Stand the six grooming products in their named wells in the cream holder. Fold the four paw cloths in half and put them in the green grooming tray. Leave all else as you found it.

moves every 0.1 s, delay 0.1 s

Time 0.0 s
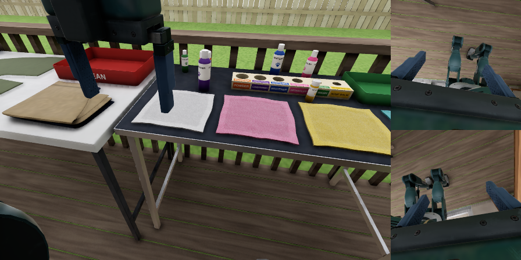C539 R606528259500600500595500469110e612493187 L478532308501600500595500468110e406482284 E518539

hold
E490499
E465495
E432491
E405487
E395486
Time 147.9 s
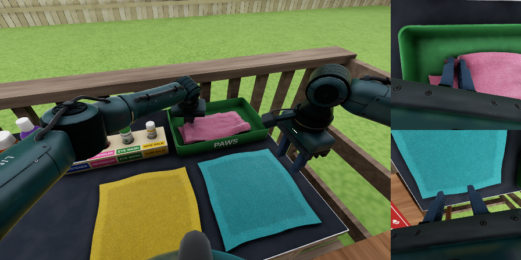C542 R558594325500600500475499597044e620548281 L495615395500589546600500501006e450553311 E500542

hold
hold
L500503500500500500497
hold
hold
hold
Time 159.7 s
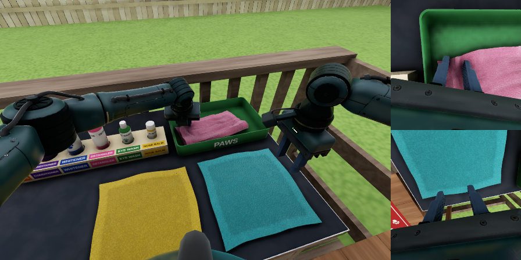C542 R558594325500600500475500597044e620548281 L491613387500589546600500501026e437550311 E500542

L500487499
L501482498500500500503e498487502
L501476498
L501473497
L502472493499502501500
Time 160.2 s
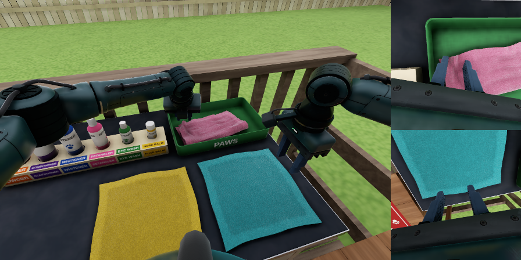C542 R558594325500600500475500597044e620548281 L491603386500589546600500501029e435545312 E500542

L504473489498505502503
L508480483497508504500
L510487478495511505500
L512491475494513506500
L512492474494514506504
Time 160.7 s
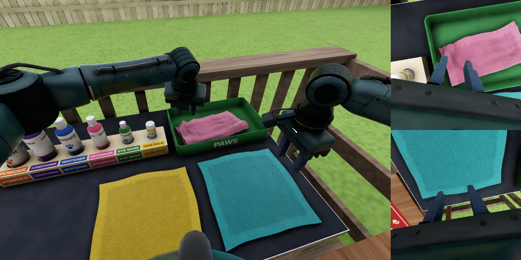C542 R558594325500600500475500597044e620548281 L495592377500591540599506487032e433539312 E500542

L513493472494514506500e503489500
L512493473495514506500
L512492473495514506500
L512492473494514506503
L512493473494514506500
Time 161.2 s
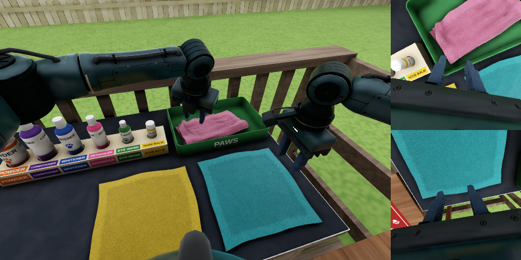C542 R558593325500600500475500597044e620547281 L502587362499595531591514460039e434534312 E500542

L512494473494514505500
L512496473494514504500
L512499473494514504500
L513502473494515503500
L513505474494515501503e506501501
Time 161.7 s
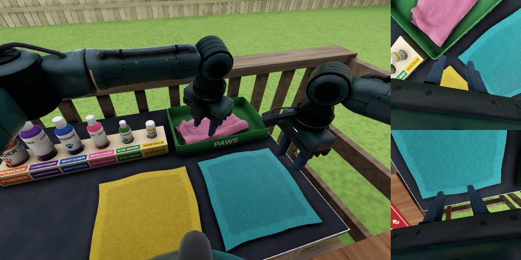C542 R558593325500600500475500597044e620547281 L508585347498598521575516436039e438532312 E500542

L513506474494515501500e506502501
L513507473495515501500e508503501
L514507473495515501500e506503500
L513506474494515501500
L512505475494514501500
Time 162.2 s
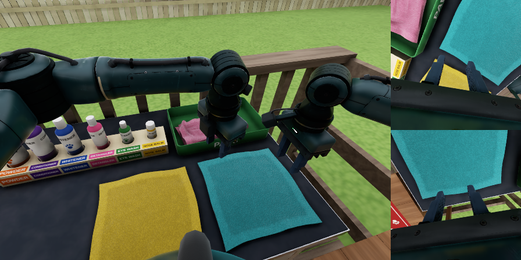C542 R558594324500600500475500597044e620547281 L516589333500599512553510416042e441533312 E500542

L511505476495513501500
L510504478495512501500
L509504481496511501500
L507504485497509500500
L506503488497507500500
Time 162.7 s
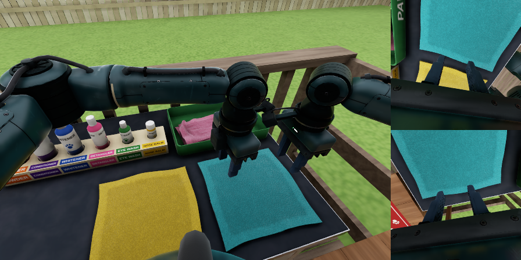C542 R558594325500600500475499597044e620547281 L521591321500600503531503405042e446536312 E500542

L505502491498505500500
L503501494499503500500
hold
hold
hold
R500510501 L499512500
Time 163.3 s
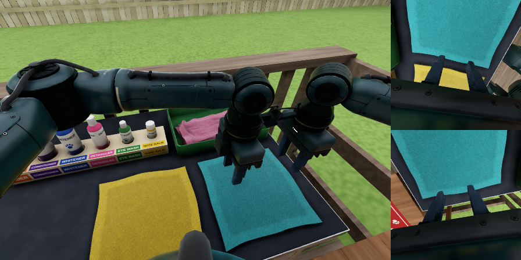C542 R558594325500600500475500597044e620547281 L523592317500600500525500403042e448537312 E500542

R500520502500501500500 L499523501
R499524502e499504500 L499527501499500500500
R500524502e498506500 L499526501
R500524502500500499500e498509500 L498526500500501500500
R500525501e498509500 L499526500
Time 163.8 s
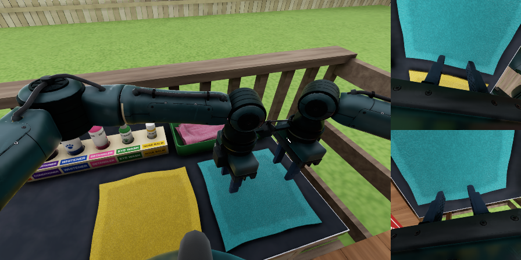C542 R558604325500600500475500597044e619551281 L523603317500600499525499403042e448543312 E500542

R500525501 L499526500
R501524500 L500524499
R500518500 L500518500
R500511500 L500511500
R500506500 L500506500
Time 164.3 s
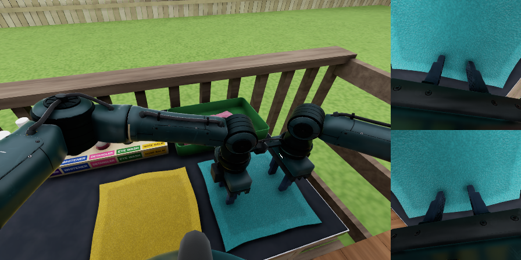C542 R558616326500600500475500597044e618556281 L522616317500600500524500403042e448550311 E500542

R500504500 L500504500
R500503500500501500497 L500503500
R500503500 L500503500
R500503500
hold
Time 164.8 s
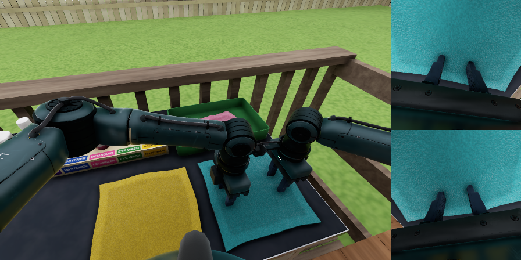C542 R558618326500600500476500597041e618556281 L522618318500600500524500403042e448551311 E500542

hold
hold
hold
L500503500
R500503500500500500496 L500504500499500500496
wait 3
R500503500499500500495 L500503500500500501494
hold
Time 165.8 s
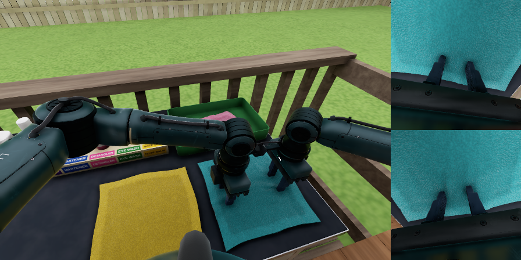C542 R558618326500600501476500597038e618556281 L522618318500600500524500403039e448551311 E500542

hold
R501503500500500500495 L500504500500500500495
hold
hold
R501503499499500500495 L500504500499500500495
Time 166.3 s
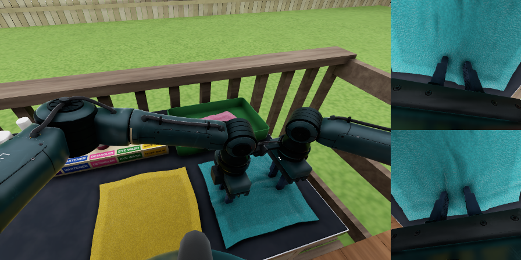C542 R558618326500600500476500597029e618556281 L522618318500600500524500403030e449551312 E500542

hold
R500503500500500500500
R500503500500500500496 L500503500500500500495
hold
R501503500499500500495 L499504500500500500495
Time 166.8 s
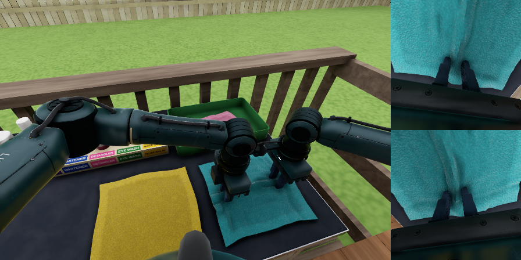C542 R558618326500600500476500597022e618556281 L522618318500600500524500403022e448551311 E500542

hold
R501503500500500500500
R501503500500500500495 L499504500499499501495
hold
R500503500500500500496 L499504500500500500496
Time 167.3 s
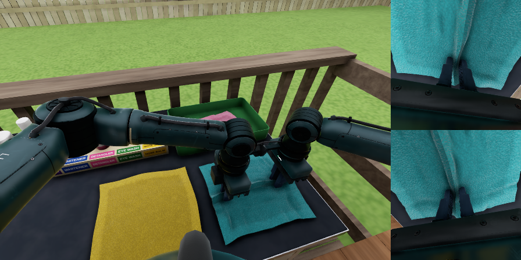C542 R558618326500600500476500597013e618556281 L522618318500600500524500403013e448551311 E500542

hold
R501503499499500500497
hold
R500503500500500500503
R500503500500500499497 L499503500499500501497
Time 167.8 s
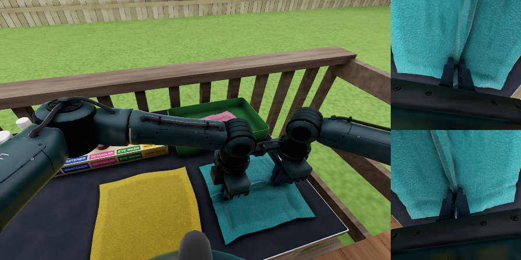C542 R558618326500600500476500597006e618556281 L522618318500600500524500403010e448551311 E500542

hold
R501503499499500500497
R501503499
hold
L500504500500500500497
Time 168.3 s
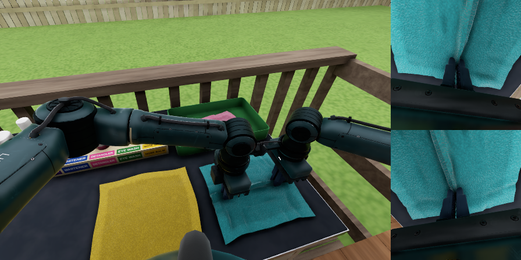C542 R558618326500600500476500597004e618556281 L522618318500600500524500403005e448551311 E500542

hold
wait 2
R501501499 L500502500
R501499499 L500499500500500501504
R500495499 L500496500
R500492500 L500492499e498493501
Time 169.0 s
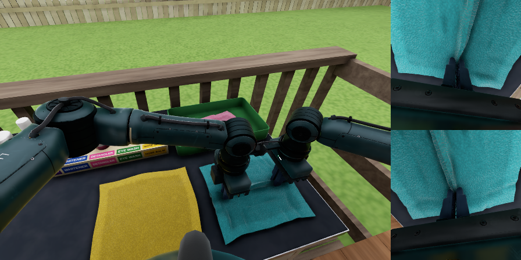C542 R558618326500600500476500597004e618556281 L522618317500600500524500403004e448551311 E500542

R500488500 L500488499e499491501
R500486500 L500486500e498492501
R500483500 L500484501e497491501
R500481500 L499482501e497490501
R500479500 L500478500e497489501
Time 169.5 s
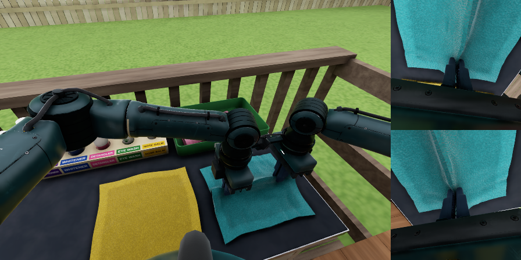C542 R558611326500600500476500597004e618554281 L522611317500600500524500403004e448547312 E500542

R500477500 L500477500e498488501
R500475500 L500476500e500486501
R500474501 L500474500
R500474500 L500474500
R499474500 L500474501
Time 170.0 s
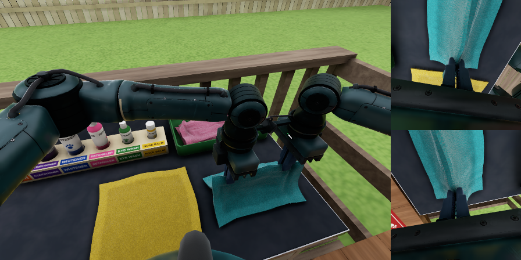C542 R558598326501600500476500597004e619549282 L522598317500600500524500403004e447540312 E500542

R499475502 L499475502
R498477505501500501500 L498477505501500500500
R496480510502500501500e496489506 L497480510502499501500
R495482514503500501500 L495483515503499501500
R494485518504500501500 L493484519505500501500
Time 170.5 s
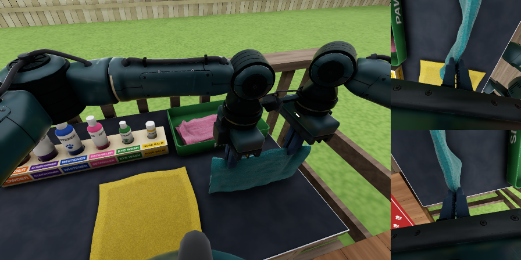C542 R557585328500600501476499597004e617544284 L521585320499600501525501403004e447533312 E500542

R493487521505500501500 L492486522505500501500
R493487523506500501500 L493487523505500501500
R493487523506499501500 L492487523506499502500
R493488523506499501500 L492487523506499502500
R492488523506500502500 L492488523506500501500
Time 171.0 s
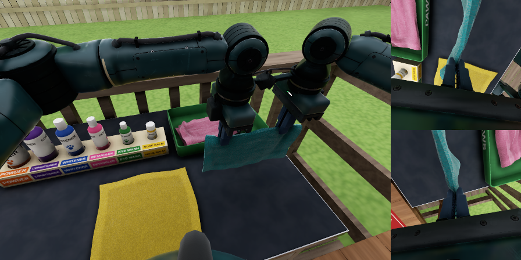C542 R553578339498599510475490596004e613542290 L517578331497599510525510404004e445529312 E500542

R493490524506500502500 L492490524506500501500
R493493525507500501500 L492492525507500502500
R493496526508500501500 L493496526507500502500e499493498
R493499527508500502500 L493499527508500502500
R493500527508500502500e494498505 L492500527508500502500
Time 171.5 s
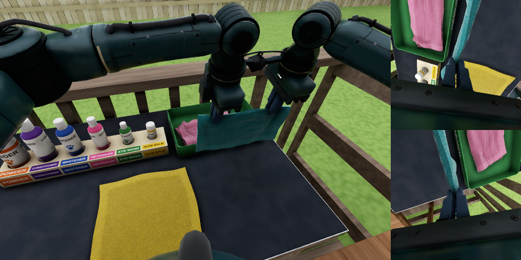C542 R549573353495598521475478594004e608541295 L513572345494598521525522406004e445524311 E500542

R494500527508500502500e492498506 L493499527508500502500
R493500527508500502500e492501506 L492500527508500502500
R493501528508500502500 L493501527508500502500
R493501528508500502500 L492501527507500502500
R494500527508500502500 L493500527507500502500
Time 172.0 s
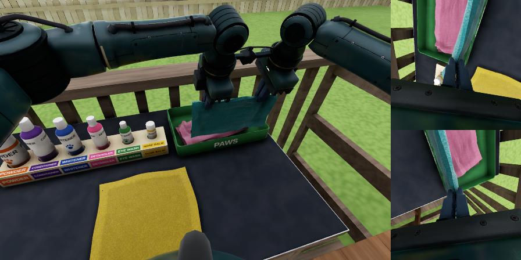C542 R545573368491593535476464590004e603540298 L509572360491593535524536410004e445524311 E500542

R494501526507500501500 L493502527506500502500
R494501526505500501500 L493502527505500502500
R493502527505500501500 L492502526505500502500
R494502527506500501500 L493502526506500501500
R494502526506500501500 L493502526505500501500e506502500
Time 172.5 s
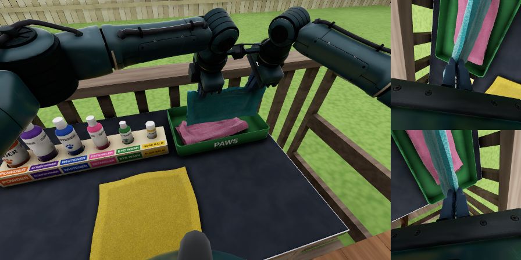C542 R541573382488589544478454586004e596542303 L505573374487589544522546414004e447525311 E500542

R494501526505500501500 L493502526505500501500e507501500
R494501526505500501500 L493502526505500501500
R494501526505500501500 L492502526505500501500
R494502525505500501500 L493502526505500502500
R495502523505501501500 L494503524505500502500
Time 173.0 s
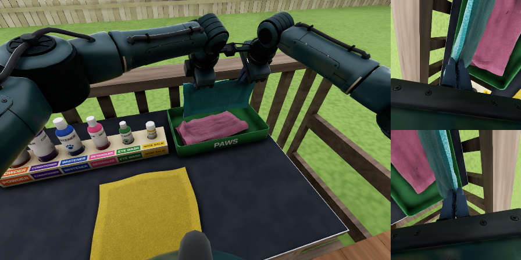C542 R537575397486584552478446581004e586543307 L501574389486584552521554418004e452528311 E500542

R496503520505501501500 L494504520504500501500
R496505518504500500500 L495505517504500501500
R497507514503500500500 L496507514
R498509510 L497509511502499501500
R499509508502500500500 L497510508
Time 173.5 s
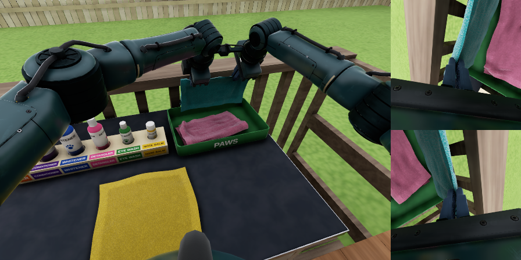C542 R535577407485580558480440578004e578544310 L499576399484580558520560422004e458532311 E500542

R499509506 L498510505501500500500
R500509504501500500500 L498509504501500500500
R500507504 L499508503
R500505503 L499505503
R500504502 L499504502501500500500
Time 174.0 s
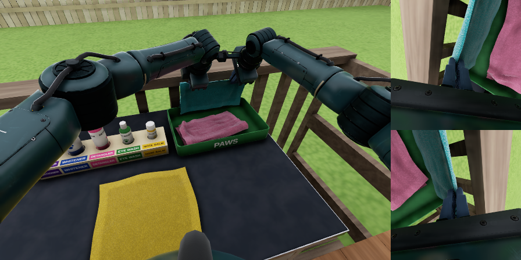C542 R534582411485579559480439577004e574546310 L498581402484579559520561423004e460535310 E500542

hold
hold
hold
hold
hold
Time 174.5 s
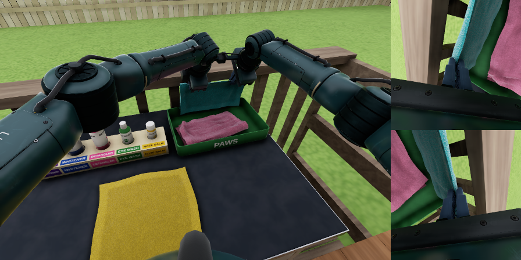C542 R534583411485579559480439577004e573546310 L498582403484579560520562424004e460536311 E500542

hold
hold
hold
hold
hold
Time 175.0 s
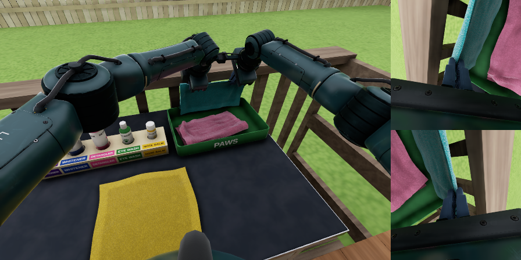C542 R534583411485579559480439577004e573546310 L498582403484579559520561424004e460536311 E500542

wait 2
R501501500 L499501500
R501503500501500500500 L500503500
R501505499 L500505499
R502507499 L500506499
R501508499 L499508499
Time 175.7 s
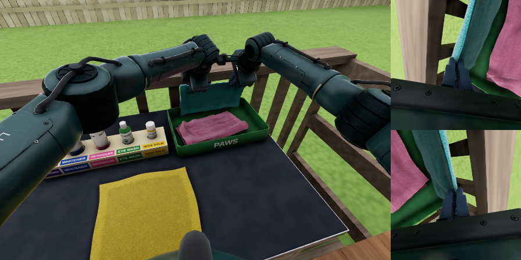C542 R534584411485579560480438576004e574547310 L498584403484579559520561424004e460537311 E500542

R501510498 L500510498
R502511496 L500510496
R503511494 L501510494
R503509492501500500500 L501510492
R503508491 L501509490
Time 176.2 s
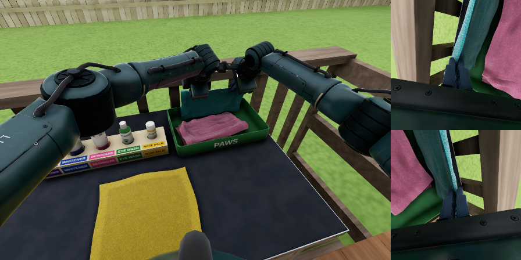C542 R535590409485579560480438576004e577550309 L498589400484579559520562424004e458539311 E500542

R503509490e515502495 L501508490e492498501
R504509490e514501496 L501508490e494497501
R504508489e513505495 L502508489
R503508489 L502508489
R504508490 L501508489
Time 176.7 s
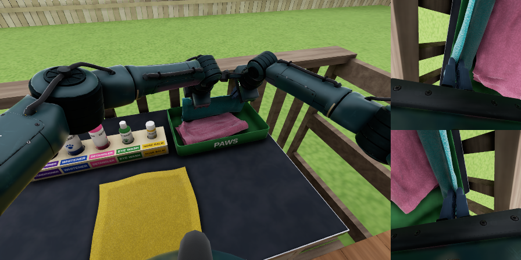C542 R536594403484578560480438576004e584552307 L500593395484579560520562424004e454538312 E500542

R504509490 L501509489
R504509490 L502509490
R504509490500500500500 L502509490
R504509489 L501508489
R503508489 L501508489
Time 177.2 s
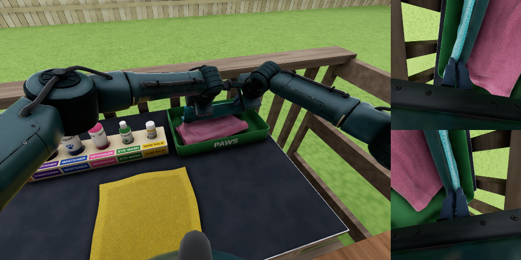C542 R537598397484578560480438576004e590555304 L501598389485579560520562424004e451539312 E500542

R503508490 L502508489
R504509490 L502509489
R504509490 L502509490
R503508490 L501508490
R503508489 L501508490
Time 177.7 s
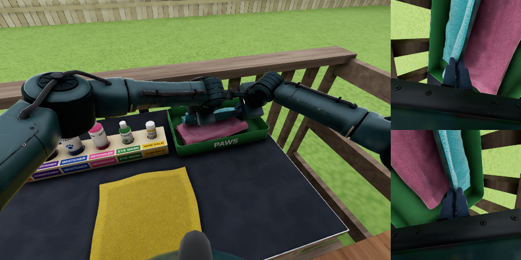C542 R539603392484578560480438576004e594558301 L503602384484579560520562424004e449541312 E500542

R504508489 L502508490
R504508490 L502508489
R503507491 L502507490
R503507491 L501507491
R503506492 L501506492
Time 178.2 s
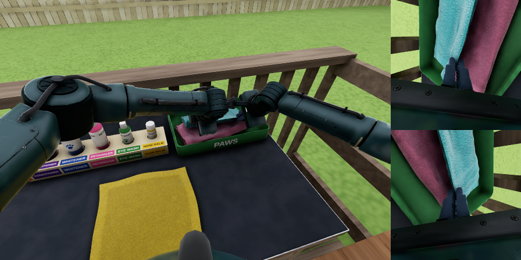C542 R540607386484578560480438576004e599560297 L504606378484579560520562424004e448542312 E500542

R503504494 L501504493
R502503495 L501503495
R502503496 L500503496
R502503498 L500502497
hold
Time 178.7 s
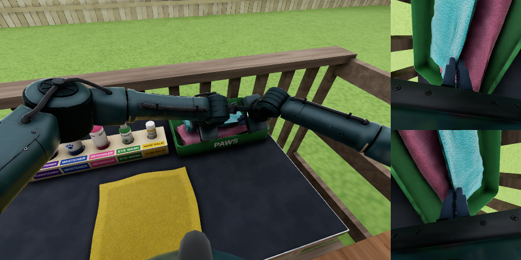C542 R541609384484578560480438576004e601561295 L505608375485579560520562424004e448543312 E500542

hold
hold
R502499498 L500500498
R502498496 L500499496
R503498495 L500498495e502495501
R502499495 L500498496
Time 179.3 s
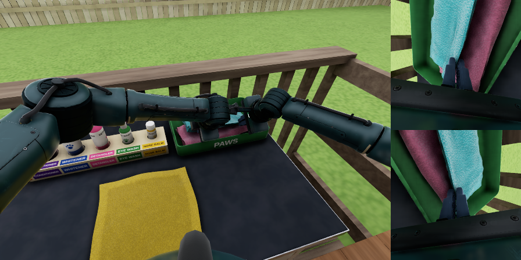C542 R541608382484578560480438576004e602561295 L505608374485579560520562424004e448543312 E500542

L500499497
hold
R502500500
hold
R501499500499501499510 L499500500500499500510
R501499500499501499505 L499499500500499500505
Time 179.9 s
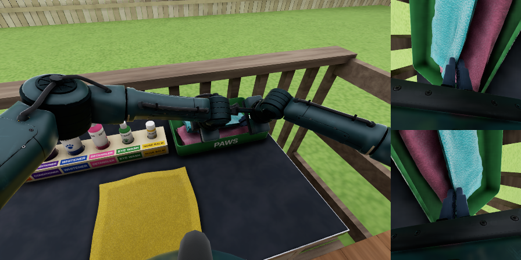C542 R542608381484579560480438576006e603561294 L505607373485579559520561424005e448542312 E500542

R500498500500500500507 L500498500500500500508
R500498499 L501497500
R500497499500500500513 L501497499500500501514
R500497500
R500497500 L500498500
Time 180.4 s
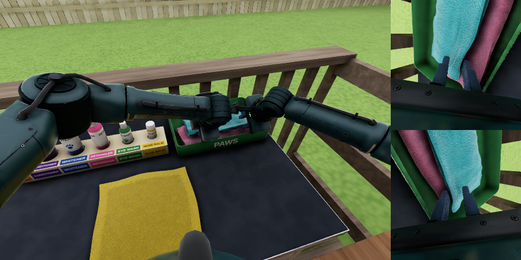C542 R542607381485579559480439576026e603560294 L505606373484579559520562424026e448541312 E500542

hold
L500499500
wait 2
R500497498 L501497498
R500494496 L502493496
R501489494 L502488493500500499500
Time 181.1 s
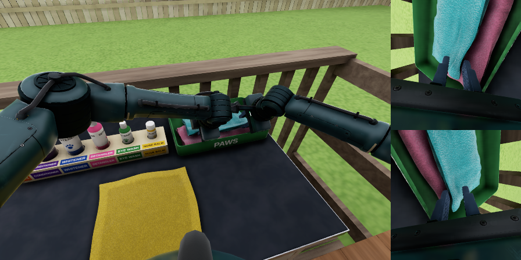C542 R542606381485579559480439577026e603560294 L505605373484579559520562424026e448540312 E500542

R501485492499499500503 L503485491500500499503
R501483490498499500500 L503484490498500499500
R502484489497500499503e506488499 L503484490497500499504
R502484489496500499500 L503484490496500499500
R503484490495500499500 L503484489495500499500
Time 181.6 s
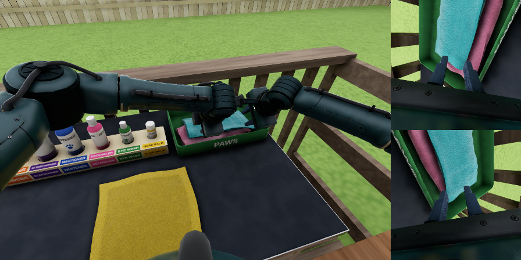C542 R543598376485581557479441578031e606556293 L507598368485580558521560422032e446536312 E500542

R503484490494500499500 L503484489494500499500
R503484489494500499504 L502484489494500498504
R502484489494500499500 L502485490494500498500
R502486490495500498500 L502486491495500499500
R501489493496500499500 L503489493496500499500
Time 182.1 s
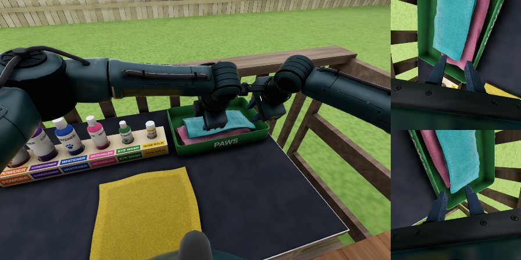C542 R545589370487586549478450584035e608550293 L508589362488586549522550417036e444532312 E500542

R501493496 L502493495e499493499
R501496498499500500500 L501497498499500500500
L500499500
L500500500
hold
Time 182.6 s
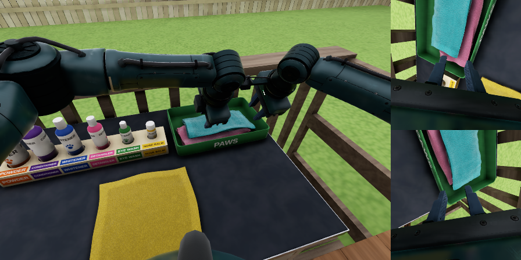C542 R545586368488588545477453585035e608548294 L509585360488588545523547415036e444529312 E500542

L500500499
R498501497499500499500 L498500496499500500500
R495500492498500499500 L495500492498500499500
R491499485496500499500 L492499486497500499500
R488499479495500499503 L489499479495500499503
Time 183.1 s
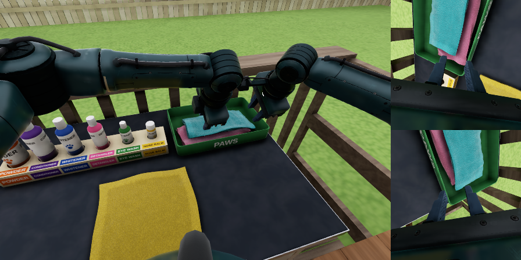C542 R544586365489589543477455586035e607548294 L508585357489589544523545414036e443529312 E500542

R486500474494500499500 L486499473493500498500
R484500470493501498503 L483500469492500498503
R482499467492501498500 L482500467492500498500
R481499466492500498500 L482499467492500498500e478498496
R482498467492500498500 L482499466492500499500e478497495
